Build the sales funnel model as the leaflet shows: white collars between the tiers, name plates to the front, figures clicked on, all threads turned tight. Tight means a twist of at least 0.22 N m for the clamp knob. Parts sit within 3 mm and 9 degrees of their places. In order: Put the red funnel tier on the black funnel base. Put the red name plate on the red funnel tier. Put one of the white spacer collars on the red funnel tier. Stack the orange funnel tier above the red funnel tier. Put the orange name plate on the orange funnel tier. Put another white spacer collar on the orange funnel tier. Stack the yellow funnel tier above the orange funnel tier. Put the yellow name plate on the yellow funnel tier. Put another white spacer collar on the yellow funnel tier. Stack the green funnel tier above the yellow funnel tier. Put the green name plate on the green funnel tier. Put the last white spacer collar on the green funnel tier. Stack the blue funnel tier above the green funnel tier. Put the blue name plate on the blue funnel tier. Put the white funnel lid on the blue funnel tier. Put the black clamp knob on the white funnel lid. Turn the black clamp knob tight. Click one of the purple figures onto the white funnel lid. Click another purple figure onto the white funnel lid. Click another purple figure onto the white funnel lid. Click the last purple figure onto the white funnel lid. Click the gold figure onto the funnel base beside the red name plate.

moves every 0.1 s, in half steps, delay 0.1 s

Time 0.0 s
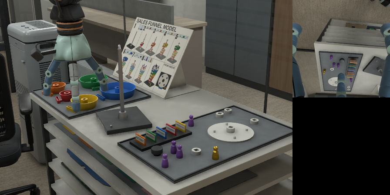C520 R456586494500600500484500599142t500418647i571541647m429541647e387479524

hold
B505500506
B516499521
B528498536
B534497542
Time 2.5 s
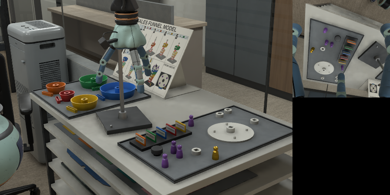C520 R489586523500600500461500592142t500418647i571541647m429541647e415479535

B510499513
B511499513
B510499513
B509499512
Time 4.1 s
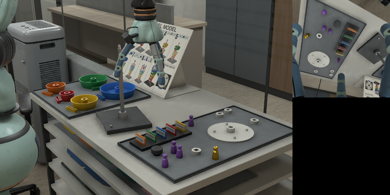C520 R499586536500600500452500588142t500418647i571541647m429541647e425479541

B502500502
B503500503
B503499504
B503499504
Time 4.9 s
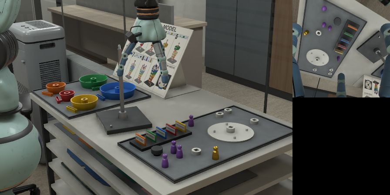C520 R502586539500600500450500587142t500418647i571541647m429541647e427479543

B505499506
B505499507
B505500507
B505500507
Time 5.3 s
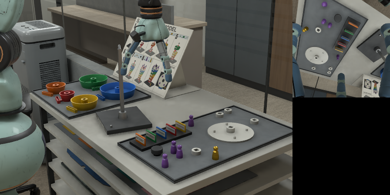C520 R504586542500600500449500586142t500418647i571541647m429541647e429479544

B505500507
B505499507
B505499506
B505499506
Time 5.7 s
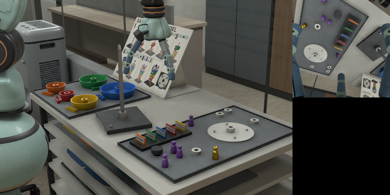C520 R506586545500600500447500585142t500418647i571541647m429541647e431479545

B505500505
B505500505
B504500504
B503500504
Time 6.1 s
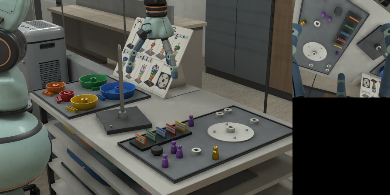C520 R508586547500600500446500584142t500418647i571541647m429541647e433479547

B502500503
B502499503
hold
hold
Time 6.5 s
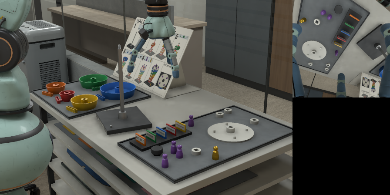C520 R508586548500600500445500583142t500418647i571541647m429541647e433479547

hold
hold
R480500517499512499500t500512500i490494500m510494500
R459502536497526497500
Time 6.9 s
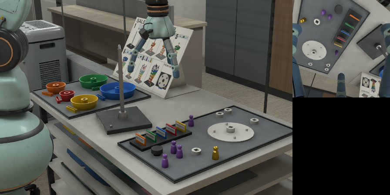C520 R507586550500600500448500585142t500420647i569540647m431540647e432478548

R435500557496542493500t500511500i491495500m509495500
R418502571497554492500t500507499i491495499m509495499
R407502580497560492500t500506500i491495500m509495500
R403504581499562490500t500505500i491495500m509495500
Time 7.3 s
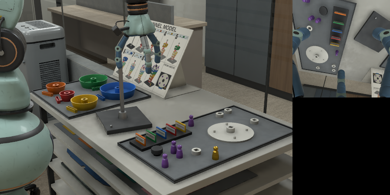C520 R490586564506600495483505598114t500434647i556532647m444532647e418475548

R403504584500562489500t500506500i490494500m510494500
R403504587501564490500t500507500i491495500m509495500
R404510588501564490500t500508500i496498500m504498500
R406516590503566489500t500508500i497498500m503498500
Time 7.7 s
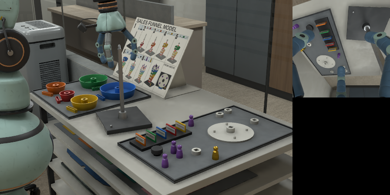C520 R470588582512599490530506595094t500442647i546527647m454527647e409473544

R412522590504566487500t500499500i496497500m504497500
R416528594506566486500t500511500i480488497m520488497
R420536595506564486500t500502500i499500500m501500500
R424544597507564484500t500504500
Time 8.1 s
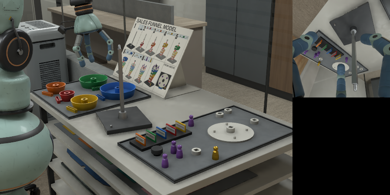C520 R452593602518597485571497570071t500450647i535520646m465520646e414474551

R429552598508564483500i510506501m490506501
R433556597508564483500
R438562597511562483500
R444566597513560482500
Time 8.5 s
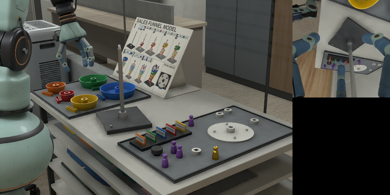C520 R437605622524595481594483530086t500449647i544526647m456525647e417481575

R443570598511560480500
R446570598511560480500
R446570598513560479500
R444570597514560477500
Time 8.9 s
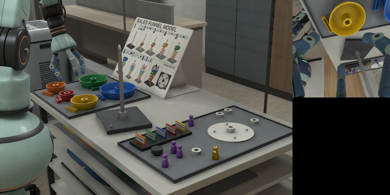C520 R425619643529593476593467485087t500449647i544526647m456526647e412496600

R445568592514556477500
R452564585515550479500
R464550568514540483500
R473536547508528489500
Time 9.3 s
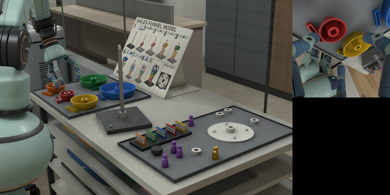C520 R415632660534590473575457449087t500449647i544526647m456526647e404513617

R487520524506514494500
hold
hold
R500500500
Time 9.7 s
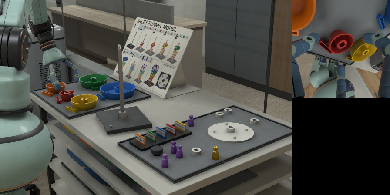C520 R413634663534590473570456444087t500449647i544526647m456526647e403517619

Rt500512500i501501500m499501500
Rt500523501
Rt500523500
Rt500518499
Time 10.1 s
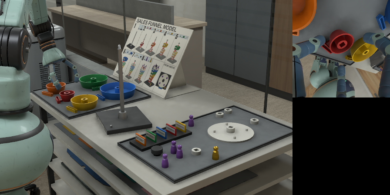C520 R413634663534590473570456444075t500468648i545526647m455526647e403517619

hold
hold
Rt500502500
hold
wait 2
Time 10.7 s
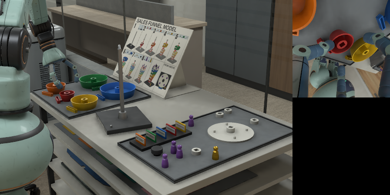C520 R413634663534590473570456444069t500477647i545526647m455526647e403517619

R493514501499504499500
R487528501499506499500
R492536500
R500538497
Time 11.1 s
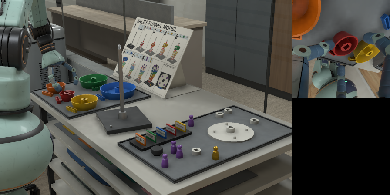C520 R412639663534589471568455442069t500477647i545526647m455526647e402521622

R506532494
R507522493
R506512494
hold
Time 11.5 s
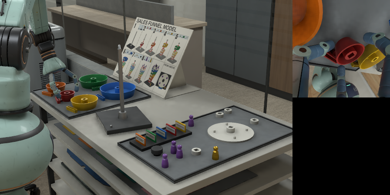C520 R413644662534590471568455442068t500478646i545526647m455526647e402523623

R500500500
Rt500498501
Rt500500501i491495500m509495500
Rt500505501
Ri491495500m509495500
Rt500506501i492495500m508495500
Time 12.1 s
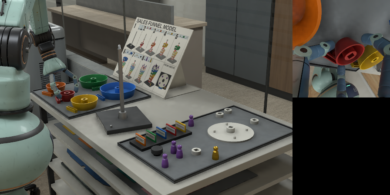C520 R413644662534590471568456442057t500480647i538523647m462522647e402523623

Rt500505500i493496500m506496500
Rt500503499i492495499m508495499
Rt500503497i491495498m509495498
Rt500502497i490495498m510495498
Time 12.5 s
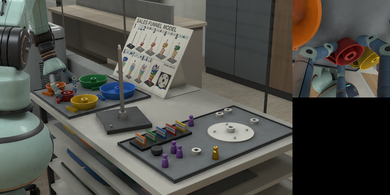C520 R413644662534590471568456442049t500483648i535520647m465520647e402523623

Rt500503496m510496498
Rt500505496i489497498m511497498
Rt500506497m511498498
hold
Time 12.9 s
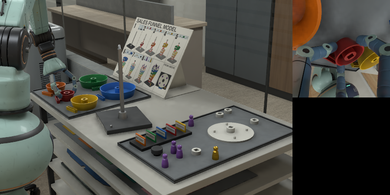C520 R413644662534590471568455442048t500484645i535519647m465520647e402523623

hold
R500474500
R503446497
R514418486
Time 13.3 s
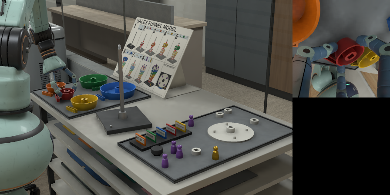C520 R413639662534590471568456442048t500484645i535519647m465520647e403519621

R528404472
R545400454499502499500
R555402442
R562404437
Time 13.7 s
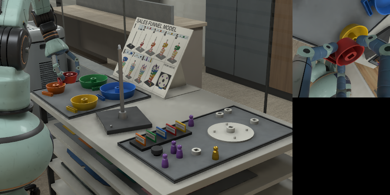C520 R422618653534590472568456442048t500484645i535519647m465520647e408502608

R562404437496500499500
R560404436
R559406437
R562406437497502497500
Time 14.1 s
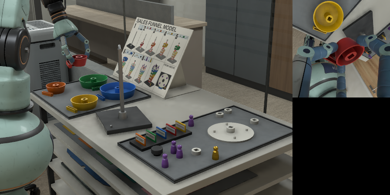C520 R435597639534589471568455442048t500484645i535519647m465520647e414488589

R562406437
R562406437
R565408435
R570422429497502497500
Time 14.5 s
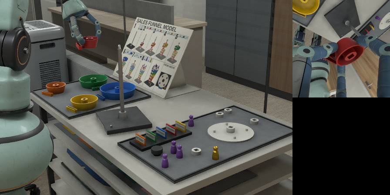C520 R448577625535589470567454442048t500484645i535519647m465520647e416479569

R574442422
R579470420496500499500
R579492420496500499500
R563508436
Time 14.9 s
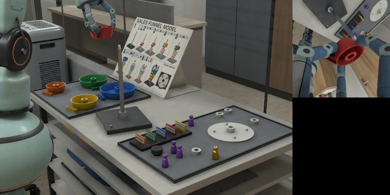C520 R465570608535588469567453442048t500484645i535519647m465520647e415475555

R544514456
R521510479
hold
hold
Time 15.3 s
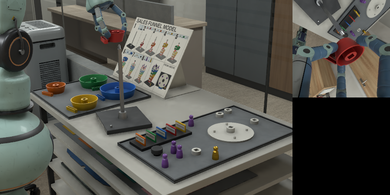C520 R470572602535588468566452442048t500484645i535519647m465520647e415475553

R500500500499500499500
hold
R503502503
R510508513500500497500
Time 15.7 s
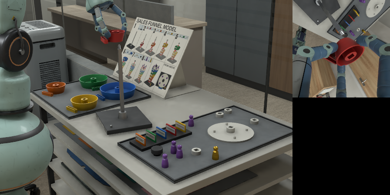C520 R470572602536588468566452443048t500484645i535519647m465520647e415475554

R517514520500502497500
R513522515
R506526506
R499524499
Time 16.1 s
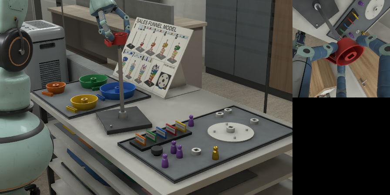C520 R473576605537587467565451442048t500484645i535519647m465520647e418476559

R499520499
R500516500
R500514500
R500510500
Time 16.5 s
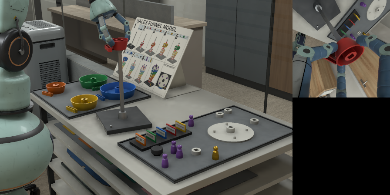C520 R473580605537587467565451442048t500484645i535519647m465520647e419477560

R500508500
R500506500
hold
R501502499
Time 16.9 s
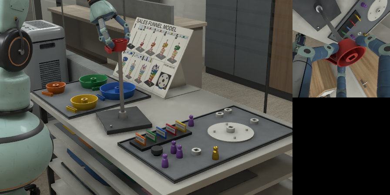C520 R473581605537587468565451442045t500486644i534519647m466520647e419477561

hold
R501500499
R500492500
R500484500499500501500
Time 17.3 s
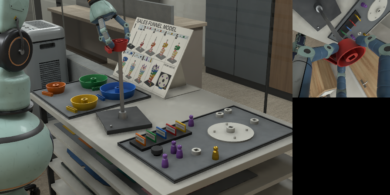C520 R473580605537587468565451442045t500486644i534519647m466520647e419477560

hold
R500496500
hold
hold
R500500500501500504500
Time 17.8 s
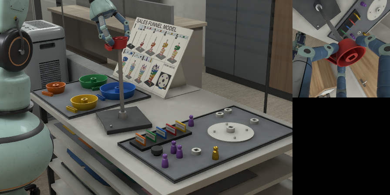C520 R473579605536587467565451442045t500486644i534519647m466520647e418477560

R501502499501498507500
R501506499
R500510500501500501500
R500512500
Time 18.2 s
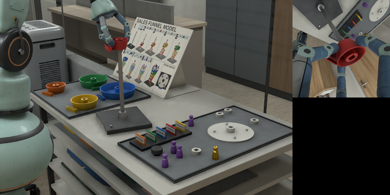C520 R473580605534589468567454442045t500486644i534519647m466520647e419477560

R499510499
R499508499
hold
hold
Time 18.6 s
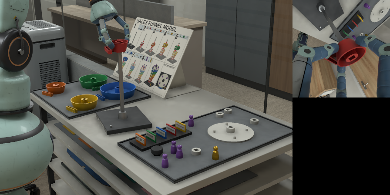C520 R472582605534589468567454442045t500487644i534518647m466520647e419477561

R501500499
R501504499
R501526499
R501552499
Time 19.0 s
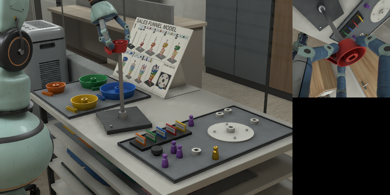C520 R472584605534589469567454442045t500486644i534518647m466520647e420477562

R501576499
R500590500497500500500
R500596500
R500596500
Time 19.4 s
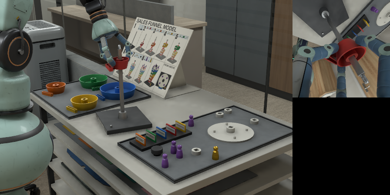C520 R473602605534588467567453443045t500486644i534518647m466520647e426483573

R501596499
R501596499500500500500
R500596500
R500592500500500500500t500499503i495500500m505496500
